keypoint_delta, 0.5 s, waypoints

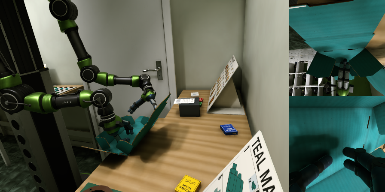R -132 421 714, 39 80 46, 27 -58 77, 17, tips 0 -16 145, 12 18 147, -12 18 147. L -62 392 888, -39 64 -66, 80 -12 -58, 126, tips 0 97 132, 12 -95 133, -12 -95 133. Base. Camera 1247, -4 31 95, 99 13 0

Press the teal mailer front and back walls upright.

R499508500491517477507484522t500472504i500500500m500500500 L493533485513504505490469472t500506495i500493496m500493496 B500500500
